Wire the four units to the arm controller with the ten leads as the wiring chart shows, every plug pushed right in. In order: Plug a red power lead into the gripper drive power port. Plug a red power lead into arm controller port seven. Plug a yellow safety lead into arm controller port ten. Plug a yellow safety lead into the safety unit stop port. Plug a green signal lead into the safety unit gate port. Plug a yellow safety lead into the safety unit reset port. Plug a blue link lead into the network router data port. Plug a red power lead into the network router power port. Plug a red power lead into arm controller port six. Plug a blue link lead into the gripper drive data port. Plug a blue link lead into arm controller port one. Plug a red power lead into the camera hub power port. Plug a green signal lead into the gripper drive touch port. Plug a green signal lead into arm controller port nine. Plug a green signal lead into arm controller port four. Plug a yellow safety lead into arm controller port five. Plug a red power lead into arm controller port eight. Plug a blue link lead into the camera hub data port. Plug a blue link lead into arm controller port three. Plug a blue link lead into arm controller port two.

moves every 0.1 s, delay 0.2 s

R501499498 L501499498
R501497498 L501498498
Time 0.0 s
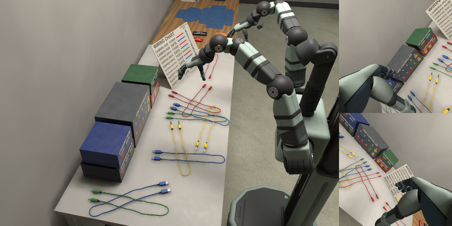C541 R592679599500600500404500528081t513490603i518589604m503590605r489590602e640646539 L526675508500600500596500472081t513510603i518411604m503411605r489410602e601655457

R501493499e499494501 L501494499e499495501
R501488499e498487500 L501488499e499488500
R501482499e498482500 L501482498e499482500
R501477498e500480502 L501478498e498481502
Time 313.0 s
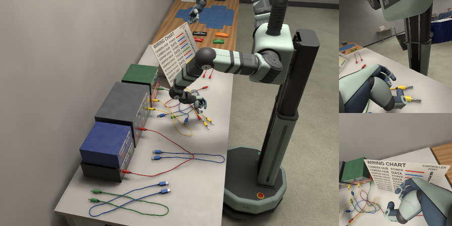C541 R537683668493552415444569547014t514521590i514558591m506536562r492534555e616614664 L545748538548582468445499416015t514479590i514441592m506463562r492466555e539652504

hold
hold
hold
hold
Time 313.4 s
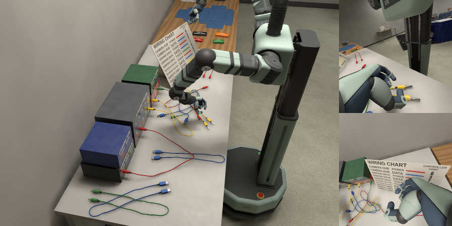C541 R537682666493553415444568547014t514521590i514558591m506536562r492534555e616614664 L544748537548582468445500416015t514479590i514441592m506463562r492466555e539652505

hold
hold
L501503498
L501506498
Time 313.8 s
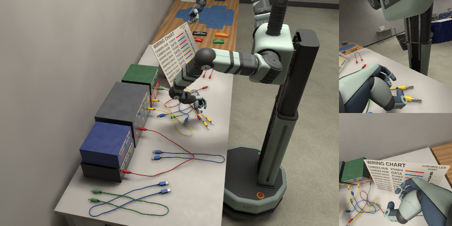C541 R537683667493552415444569547014t514521590i514558591m506536562r492534555e616615664 L544748538548582468445500416015t514479590i514441592m506463562r492466555e538652505

L501509497
L502512497
L501511498
L501507499
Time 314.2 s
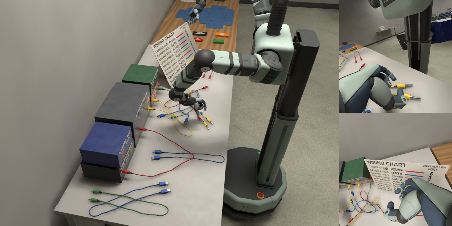C541 R537683667493552415444568547014t514521590i514558591m506536562r492534555e616614664 L545751537548582468445500416015t514479590i514441592m506463562r492466555e538654506

L501503499
hold
hold
L505505505t500499500i500502500
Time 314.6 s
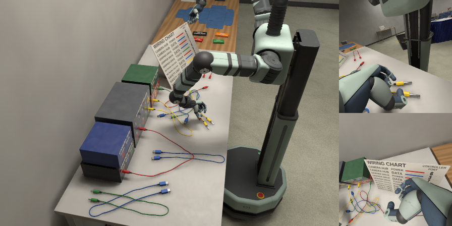C541 R537683667493552415444568547014t514521590i514558591m506536562r492534555e616614664 L545754537548582468445500416015t514479590i514441592m506463562r492466555e537657506

L509511512t500497500i500503499
L513516518501499500500t500499500i500501500
L514520522
L512522518
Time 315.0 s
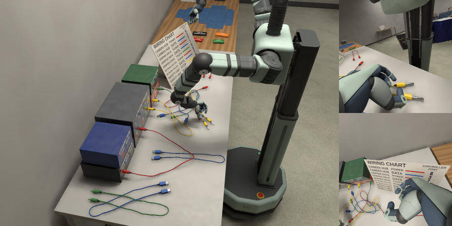C541 R537683667493552415444568547014t514521590i514558591m506536562r492534555e616614664 L547757541548582468445500416012t514478590i514443591m506463562r492466555e537659508

L508522511
L505520505
L502517501
L501511499
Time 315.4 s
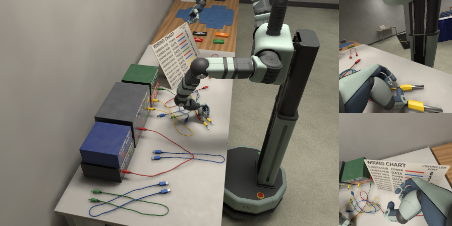C541 R537683667493552415444569547014t514521590i514558591m506536562r492534555e616614664 L551767548549582469446500416013t514478590i514443592m506463562r492466555e535668512

L501506499
hold
hold
hold
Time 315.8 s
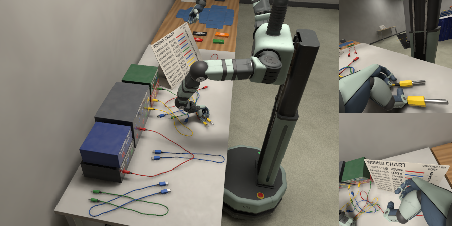C541 R537683667493552415444568547014t514521590i514558591m506536562r492534555e616614664 L551771548548582469446501416013t515478590i514443592m506463562r492466555e535672514

L501500498
L501498498t499499500i500502500
L501498498t500496500i501505500
Li501505500
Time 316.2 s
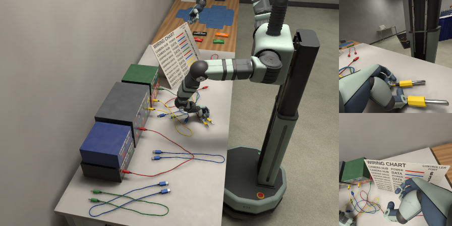C541 R537683667493552415444569547014t514521590i514558591m506536562r492534555e616615664 L551771548548582470446501416013t515478590i514443592m506463562r492466555e535672514

Lt500496500i500505500
Li500505500
Lt500498500i501505500
Lt500498500i501505500
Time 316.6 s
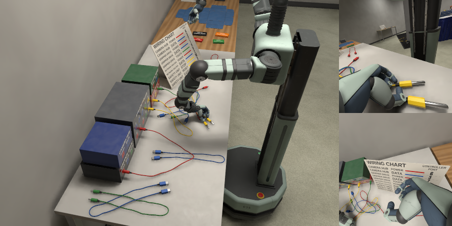C541 R537683667493552415444569547014t514521590i514558591m506536562r492534555e616615664 L551770548548582469446500416006t515474590i515449592m506463562r492466555e535671513

Lt500498500i501505500
Lt500499500i500501500
Lt500497498i500504497
Lt500492496i501508495m500500497r500500498
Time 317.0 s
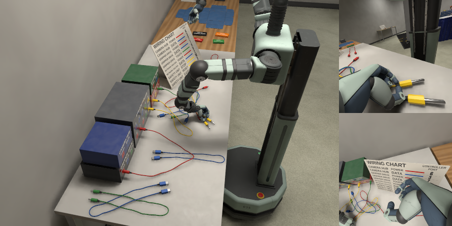C541 R537683667493552415444568547014t514521590i514558591m506536562r492534555e616614664 L551770548549582469446500416001t515472591i516454592m506463562r492466555e535671513

Lt501490495i502510494
Lr500500497
Lt501491496m500500497
Li502509495r500500498
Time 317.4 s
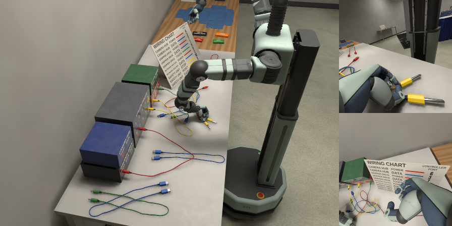C541 R537683667493552415444569547014t514521590i514558591m506536562r492534555e616614664 L551770548549582469446500416000t515471590i516456591m506463559r492466553e535671513

L501497499t501490495m500500497r500500498
L501493499m500500497r500500498
L501487499
L501481500i502509494m500500498r500500498
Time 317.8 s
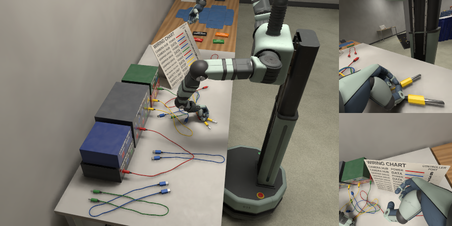C541 R537683667493552415444569547014t514521590i514558591m506536562r492534555e616614664 L551770548549582469446500416000t515471590i516456591m506463556r492466551e535671513

L500481500
L500484499
L501491499m500499499r500499498
hold
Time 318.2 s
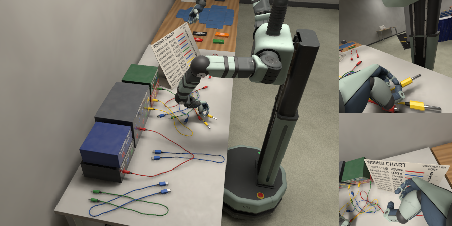C541 R537683667493552415444568547014t514521590i514558591m506536562r492534555e616614664 L551762548548582469446500416000t515471590i516456592m506463554r492466549e535665512

hold
L500495499500499500500
L500490500499498500500r500499500
L499484501499494501500
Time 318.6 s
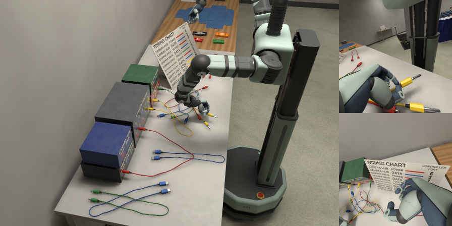C541 R536683667493552415444569547014t514521590i514558591m506536562r492534555e616614664 L551761548549582469446500416000t515471590i516456592m506462553r492465547e536663511

L498480501499489501500e505489478
L497479501498486501500e507489472
L497479502497484501500
L496479502497482501500
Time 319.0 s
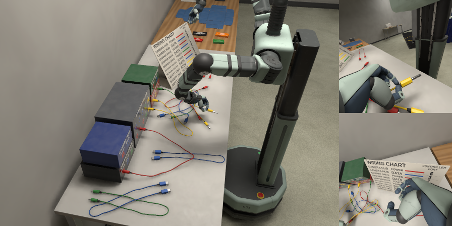C541 R537683667493552415444569547014t514521590i514558591m506536562r492534555e616615664 L550753549551582474457498410000t515471590i516456592m506462553r492464547e537659505

L495480503498482502500
L495482504497482501500
L495482504497482501500
L494484504497483501500
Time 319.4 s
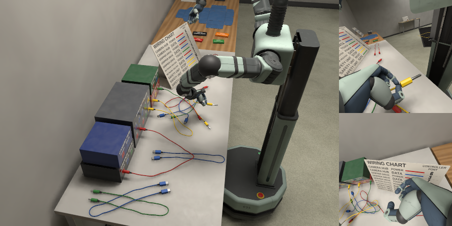C541 R537683667493552415444569547014t514521590i514558591m506536562r492534555e616615664 L548744551555582485483494402000t515471590i516456592m506462553r492464547e541654493

L493485505497483500500
L493485506497482500500
L493486506497482500500
L493487506497482500500
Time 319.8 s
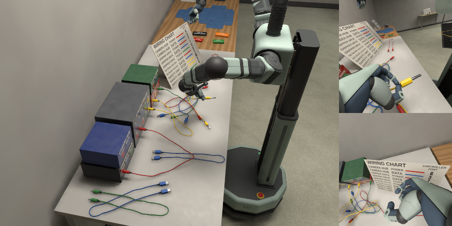C541 R537683667493552415444569547014t514521590i514558591m506536562r492534555e616615664 L545736554557582498514488402000t515471590i516456592m506462553r492464547e547650483

L493487506498483500500
L492489506498483499500
L491491507497482499500
L491491508497482499500e503500495
